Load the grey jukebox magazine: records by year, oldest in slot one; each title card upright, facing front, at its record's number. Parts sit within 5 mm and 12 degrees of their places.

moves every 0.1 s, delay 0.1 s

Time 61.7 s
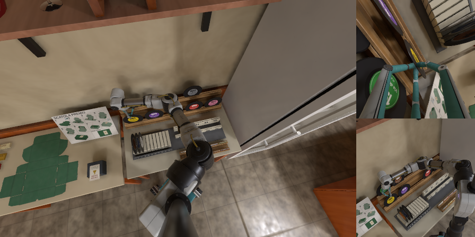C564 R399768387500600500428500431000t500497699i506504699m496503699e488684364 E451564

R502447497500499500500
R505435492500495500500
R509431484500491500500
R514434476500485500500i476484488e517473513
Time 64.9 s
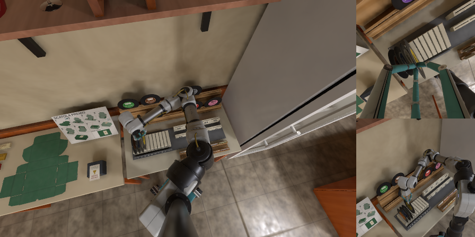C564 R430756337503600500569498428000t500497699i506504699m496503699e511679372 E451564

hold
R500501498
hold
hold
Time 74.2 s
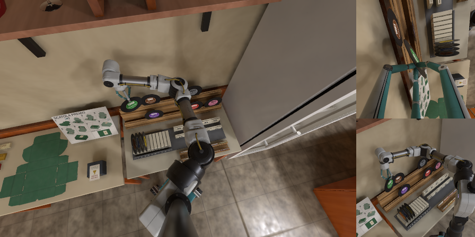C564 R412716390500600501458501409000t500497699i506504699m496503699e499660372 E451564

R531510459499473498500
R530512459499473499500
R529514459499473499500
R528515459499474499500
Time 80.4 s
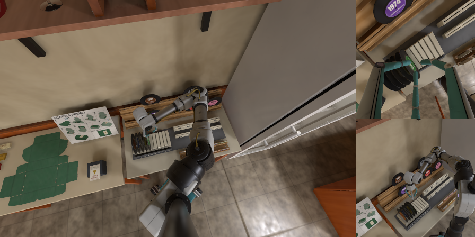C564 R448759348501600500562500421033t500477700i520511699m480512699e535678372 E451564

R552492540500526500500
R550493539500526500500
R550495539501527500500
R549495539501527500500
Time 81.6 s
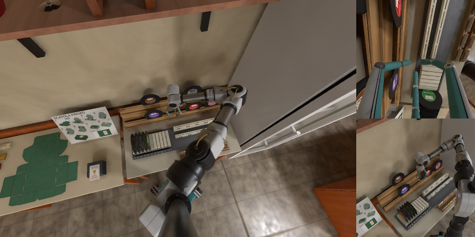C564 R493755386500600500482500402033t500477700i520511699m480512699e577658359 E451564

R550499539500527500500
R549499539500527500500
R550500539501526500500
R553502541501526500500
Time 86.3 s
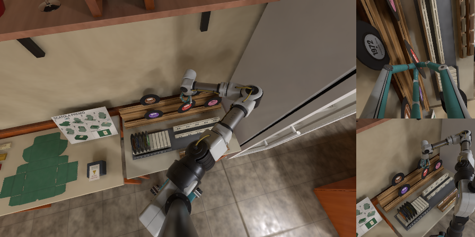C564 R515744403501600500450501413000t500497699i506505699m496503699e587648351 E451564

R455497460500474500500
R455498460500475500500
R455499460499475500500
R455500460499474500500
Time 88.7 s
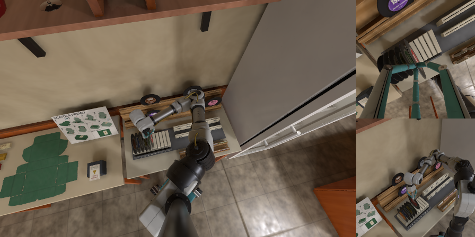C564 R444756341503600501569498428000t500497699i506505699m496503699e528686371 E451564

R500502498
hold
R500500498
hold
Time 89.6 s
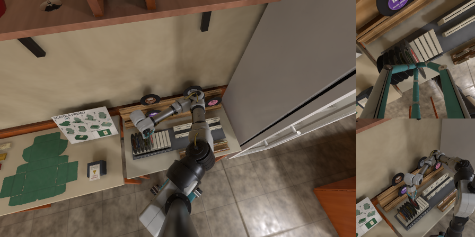C564 R444758341503600501570499428000t500497699i506505699m496503699e528686370 E451564

R499505498
R499505499
R500509498
R500512499
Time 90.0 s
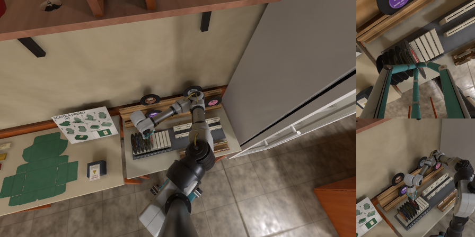C564 R443760341502600501571499429000t500497699i506505699m496503699e528687370 E451564

R500519498
R500524499
R500528498
R500528498
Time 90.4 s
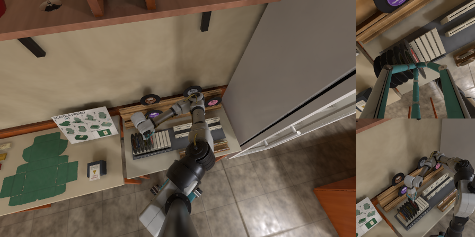C564 R443766341502600500571499429000t500497699i506505699m496503699e528690369 E451564

R500523499
R501517499
hold
hold
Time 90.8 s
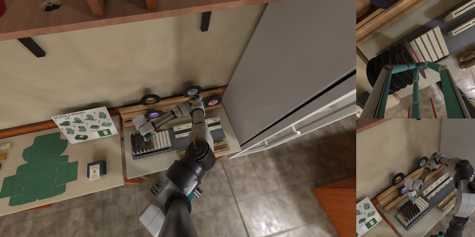C564 R443773341502600500571499429000t500497699i506505699m496503699e528693368 E451564

R500501498
hold
R500500498
hold
Rt500514494i482489492m517490492
Rt500505499i494496498m506496498
R500499498t500499500i501500500m499500500
Rt500499500i501500500m499501500
R500497498t500499500i501501500m499501500
R500491499t500498500i501501500m499501500
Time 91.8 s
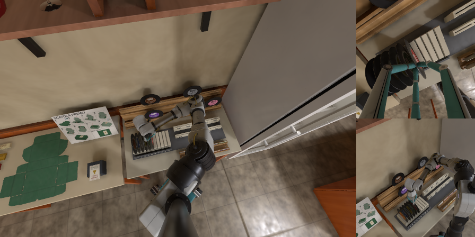C564 R443774341502600501571499429002t500495699i508506700m494504699e528693368 E451564

R501481499t500493500i504502500m496502500
R503466502500501500500t500487500i509505500m491505500
R507454506500502500500t500486500i511506500m488506500
R516449517500505500500i507503500
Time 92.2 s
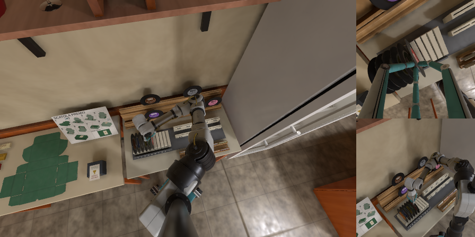C564 R443770341502600501571499429015t500487699i513508700m489507699e528691368 E451564

R526451528500508500500t500496500i502500500
R536457538500514500500
R541463544500518500500
R543470547500522500500
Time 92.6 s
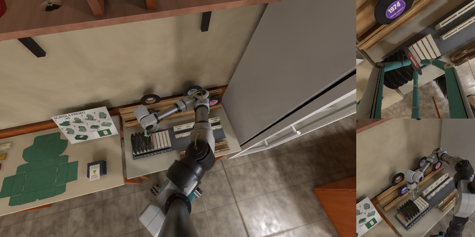C564 R450755348502600501565499424032t500478699i520511700m481511700e537682371 E451564

R543475547500524500500
R542478546501525500500
R542480546501526500500
R542481545501526500500
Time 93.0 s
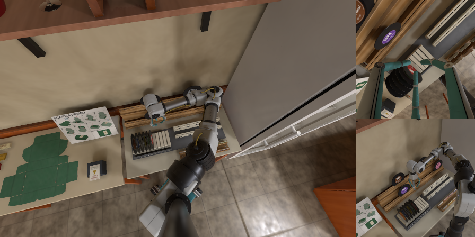C564 R464746365501600500542500409032t500478699i520511700m481511700e556671369 E451564

R542482546500526500500
R542483546500526500500
R542484546500526500500
R543485546501526500500
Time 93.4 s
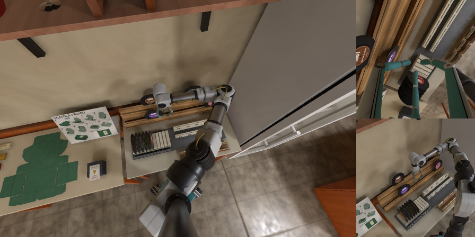C564 R475741378501600500518500402032t500478699i520511700m481511700e565665366 E451564

R543485546501526500500
R543486546501526500500
R543486547501526500500
R543487547501526500500
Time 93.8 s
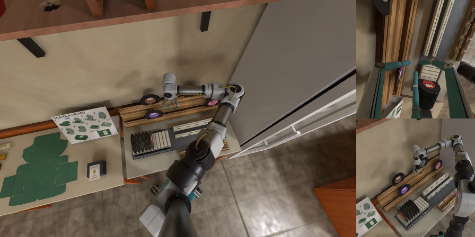C564 R488737393501600500491500400032t500478699i520511700m481511700e573659361 E451564

R543487547501526500500
R543488547500526500500
R543488547500526500500
R543489548500525500500
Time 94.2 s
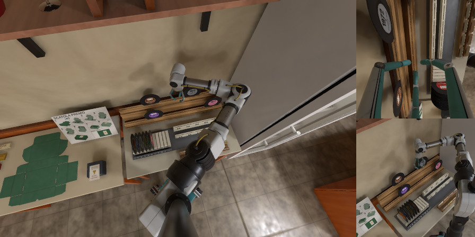C564 R501734408501600500463500407032t500478699i520511700m481511700e578655358 E451564

R544489548501525500500
R546491550501523500500
R548492551501521500500
R546496549501516500500
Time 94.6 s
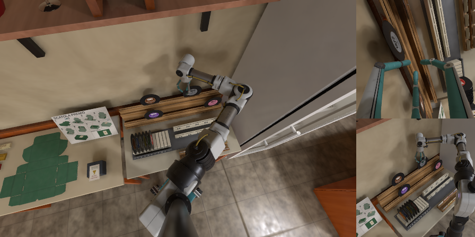C564 R514731423500600499440500420032t500478699i520511700m481511700e579654357 E451564

R541501544501511500500
R531506532501507500500
R521509520
R511507510
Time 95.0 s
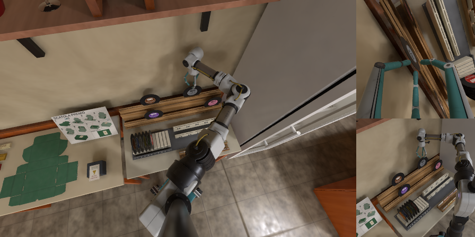C564 R527731438499600499429499430032t500478699i520511700m481511700e576656359 E451564

R505504503
hold
hold
hold
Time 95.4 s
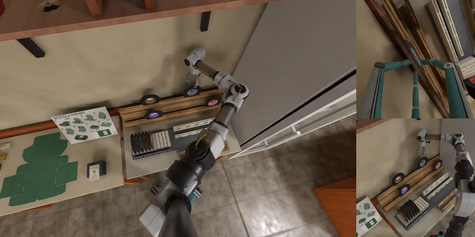C564 R530733440500600500428500431032t500478699i520511700m481511700e576657359 E451564

R500504498t500503500i497499500m502498500
R499509498t500505500i495497500m504497500
R499515498t500505500i495497500m504498500
R499517498t500505500i495497500m505498500
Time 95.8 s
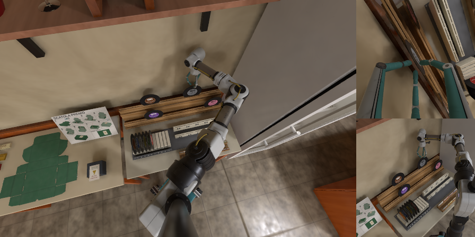C564 R529735441500600500428500431024t500482699i516509700m483509700e576657359 E451564

R499514498t500505500i495497500m504498500
R499510498t500505500i495497500m504497500
R500505498t500505500i495497500m504497500
Rt500505500i495497500m504498500
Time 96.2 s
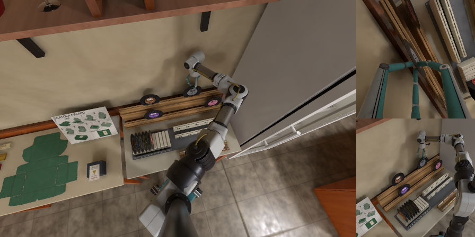C564 R529740440500600500428500431011t500488699i510505700m489506700e575658359 E451564

R500500498t500505500i495497500m505498500
Rt500501500i499500500m504498500
Rt500499500m505497500
Rm505497500
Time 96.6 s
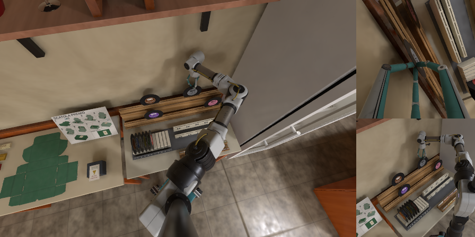C564 R529740441500600500428500431004t500491700i507504700m493504700e575658360 E451564

Rt500505498i492496497m505497497
Rt500513495i483490493m513493493
Rt500519493i475486488m521489489
Rt500518492i475485487m523488488
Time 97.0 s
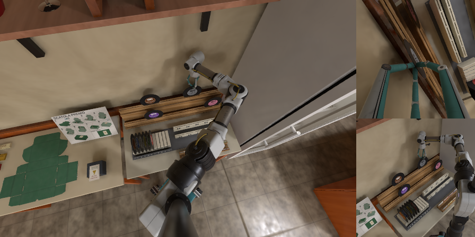C564 R529741440500600500428500431000t500494698i506504700m495502699e575658359 E451564

R500496498t500517493i475485487
R500494498
R500486498
R500477498
R500462498
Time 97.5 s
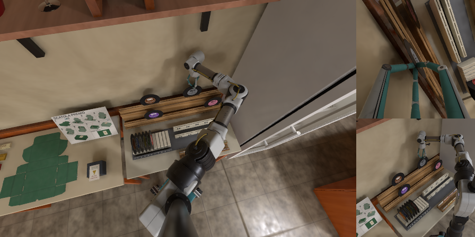C564 R529740440500600500428500431000t500495698i506504700m496502699e575658359 E451564

R498450495
R488447484500497500500
R477452470500494500500
R466466456500489499500
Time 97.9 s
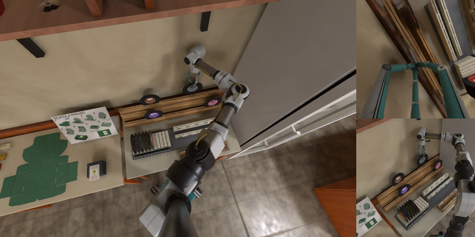C564 R528727439500600500428500430000t500495698i505504700m496502699e576656359 E451564

R459480447500484499500
R456493444500480499500
R457500444500477499500
R458505445499475500500
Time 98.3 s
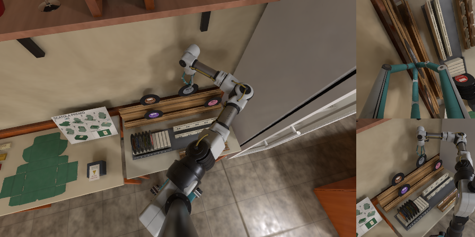C564 R517719426501600501439501421000t500495698i505504700m496502699e579653357 E451564

R459507447499474500500
R459508448499474500500
R459509448499474500500
R459511448499474500500
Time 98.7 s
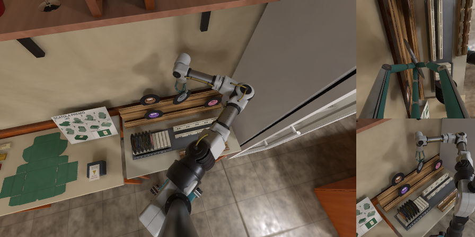C564 R505721410501600501462501407000t500495698i505504700m496502699e579653357 E451564

R459512448499474500500
R460512448499474499500
R460512449499474499500
R460513449499474500500e480510513
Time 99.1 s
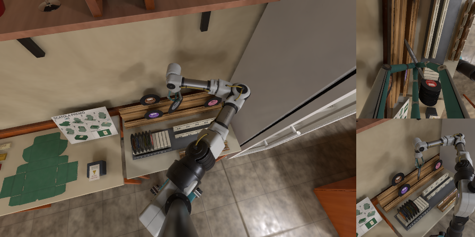C564 R492725394502600501489501401000t500495698i505504700m496502699e576656359 E451564

R460514449499473500500e477509513
R460514449499473500500
R461515449499474500500
R461516449499474500500
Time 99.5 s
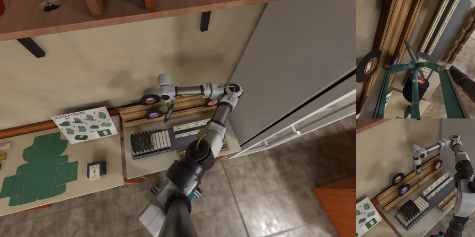C564 R480730379502600500518500402000t500495698i505504700m496501699e568660364 E451564

R461518450499474500500
R461519450499474500500
R461521449500474499500
R460525448500476500500
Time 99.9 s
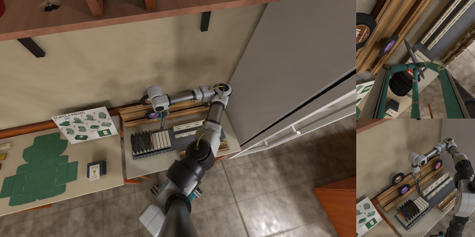C564 R468736364503600500544499410000t500495698i505504700m496502699e557667368 E451564

R460529448500478500500
R464534453499483500500e456529503
R469536460500488500500
R479534472500493500500
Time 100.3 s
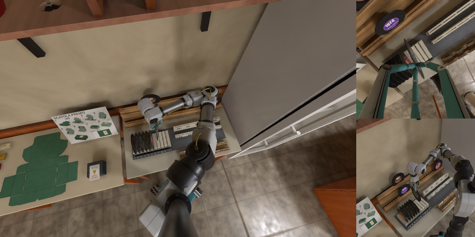C564 R457744349503600501565498424000t500495698i505504700m496501699e542677371 E451564

R488528483
R495520491
R498513496
R500508497
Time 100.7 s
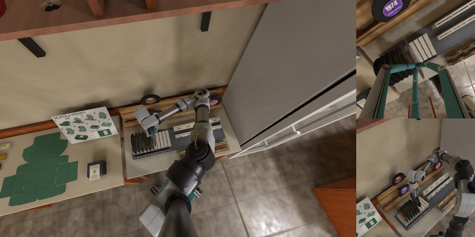C564 R452754343504600501569498428000t500495698i505504700m496501699e535683371 E451564

R500505499
R500504499
hold
R500501498
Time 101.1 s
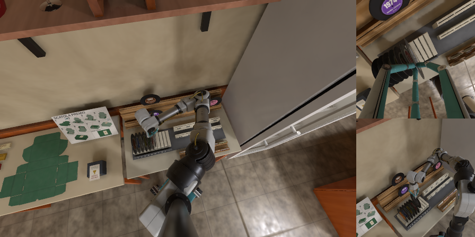C564 R451757343503600501569498428000t500495698i505504700m496501699e536684370 E451564

R500500498
hold
hold
R499501497500496499500
R498503496501493498500
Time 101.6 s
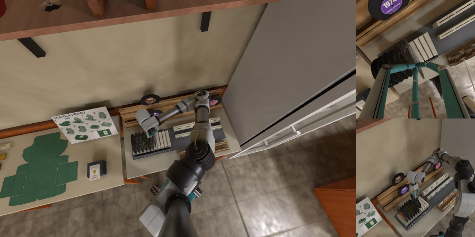C564 R451757343503600501569498428000t500495698i505504700m496501699e535685370 E451564

R497504496501493498500
R498504497
R499504497
R500506498
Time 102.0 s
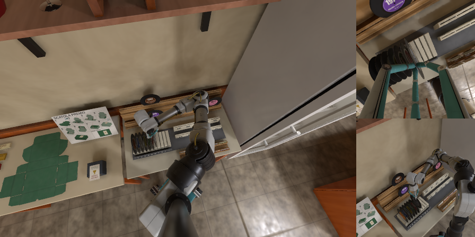C564 R451759342505600502573497432000t500495698i505504700m496501699e533685370 E451564

R500509498
R500513498
R500519498
R500524498
